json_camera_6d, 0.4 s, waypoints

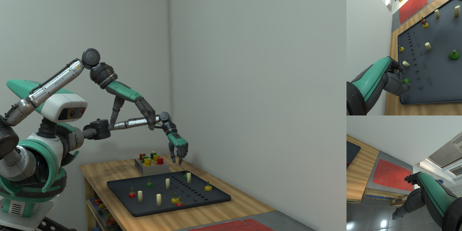R -122 30 1208, 3 99 13, 100 -3 3, 96, tips 15 -12 123, 21 106 124, 4 106 125, -13 107 122, -28 104 102. L 18 220 2005, 3 99 14, -60 -10 79, 18, tips 14 -24 124, 15 -70 126, 6 -44 74, -10 -40 66, -22 -39 59. Base. Camera 579, -3 -99 -13
{"right": {"position": [-0.122, 0.030, 1.208], "rotation": [-0.030, -0.134, 0.991, 0.999, -0.034, 0.025], "gripper": 0.096, "thumb": [0.015, -0.012, 0.123], "index": [0.021, 0.106, 0.124], "middle": [0.004, 0.106, 0.125], "ring": [-0.013, 0.107, 0.122], "little": [-0.028, 0.104, 0.102]}, "left": {"position": [0.018, 0.220, 2.005], "rotation": [-0.798, 0.107, -0.592, -0.601, -0.096, 0.793], "gripper": 0.018, "thumb": [0.014, -0.024, 0.124], "index": [0.015, -0.070, 0.126], "middle": [0.006, -0.044, 0.074], "ring": [-0.010, -0.040, 0.066], "little": [-0.022, -0.039, 0.059]}, "base": [0.000, 0.000, 0.000]}

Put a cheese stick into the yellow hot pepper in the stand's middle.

{"right": {"position": [-0.122, 0.029, 1.208], "rotation": [-0.030, -0.134, 0.991, 0.999, -0.035, 0.025], "gripper": 0.096, "thumb": [0.015, -0.012, 0.123], "index": [0.021, 0.106, 0.124], "middle": [0.004, 0.106, 0.125], "ring": [-0.013, 0.107, 0.122], "little": [-0.028, 0.104, 0.102]}, "left": {"position": [0.072, 0.240, 1.937], "rotation": [-0.798, 0.111, -0.593, -0.602, -0.090, 0.793], "gripper": 0.018, "thumb": [0.015, -0.024, 0.124], "index": [0.015, -0.070, 0.126], "middle": [0.006, -0.044, 0.074], "ring": [-0.010, -0.041, 0.065], "little": [-0.022, -0.039, 0.059]}, "base": [0.000, 0.000, 0.000]}
